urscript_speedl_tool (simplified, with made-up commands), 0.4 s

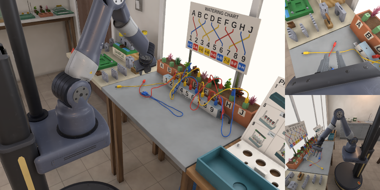R 14 600 1208, -6 79 61, 92 -20 34, 26. Base. Camera 1532, 1 53 85, 100 -1 0

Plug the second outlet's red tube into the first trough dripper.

speedl(in_tool([-0.008, -0.057, 0.035, -0.44, 0.19, 0.94]), a=5)
rq_move(195)
set_base([0.000, 0.000, 0.000])
